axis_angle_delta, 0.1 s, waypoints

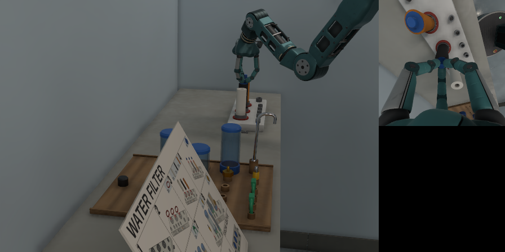R 520 -226 156, 3 -3 -100, -69 72 -4, 8, tips 0 -13 151, 11 6 151, -10 6 151. Base. Camera -17 1489 554, 38 -87 -31, -91 -41 1

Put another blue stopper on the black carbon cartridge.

position: 0.0 0.0 -1.5; rotation: 0.42 0.91 0.00 1.0; gripper: 0.0; thumb: 0.0 1.3 -0.7; index: -1.7 -1.0 -1.0; middle: 1.7 -1.0 -1.0
base: 0.0 0.0 0.0
